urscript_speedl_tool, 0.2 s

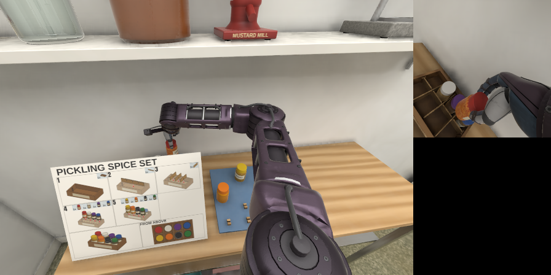R -148 416 490, 0 100 -1, -34 1 94, 35, tips 13 14 104, 20 61 105, 5 62 105, -8 36 47, -18 35 43. Base. Head -50 38. Camera 603, 0 62 78, 100 0 0

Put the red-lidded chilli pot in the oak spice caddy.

speedl(in_tool([0.223, 0.087, -0.007, 0.01, 0.00, 0.28]), a=5)
rq_move(191)
set_thumb([0.000, 0.000, 0.000])
set_index([0.000, 0.000, 0.000])
set_middle([0.000, 0.000, 0.000])
set_ring([0.000, 0.000, 0.000])
set_little([0.000, 0.000, 0.000])
set_base([0.000, 0.000, 0.00])
set_head([0.00, 0.00])
